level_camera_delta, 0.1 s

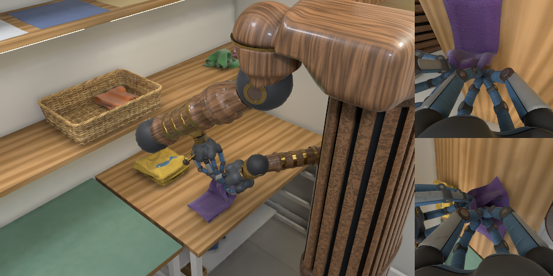R 54 1093 1305, -36 75 56, -2 59 -81, 2, tips 0 -9 179, 9 -1 175, -5 12 178, -21 -2 172. L 5 1099 1373, 31 95 -7, -95 31 2, 7, tips 0 13 179, 16 -2 181, 0 -14 180, -11 -2 180. Base. Camera 1196, -2 55 83, 100 3 0

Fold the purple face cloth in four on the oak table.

R490501490504500496498t500531477i464500470m505458464r525502482 L488499488505498496494t500468477i452501460m499545461r546502460 B500500500
